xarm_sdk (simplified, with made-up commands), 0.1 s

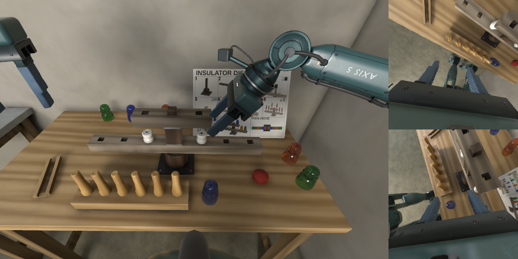R 450 -50 276, 7 57 -82, 99 -15 -2, 66. L 368 300 381, 0 -1 -100, 25 -97 1, 66. Base. Head 0 40. Camera 114 0 534, 77 0 -64, 0 -100 0
right.set_servo_cartesian([450.4, -49.7, 275.8, -178.8, -35.1, 81.0])
right.set_gripper_position(508)
left.set_servo_cartesian([368.0, 300.4, 380.6, 179.7, 0.2, 14.7])
left.set_gripper_position(512)
base.move(0.0, 0.0, 0.0)
head.move(0.0, 40.1)

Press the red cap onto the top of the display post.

right.set_servo_cartesian([439.5, -94.0, 268.9, -178.2, -32.3, 78.4])
left.set_servo_cartesian([368.1, 300.8, 380.5, 179.7, 0.2, 14.7])
base.move(-0.1, 0.0, 0.0)
head.move(0.2, 40.2)
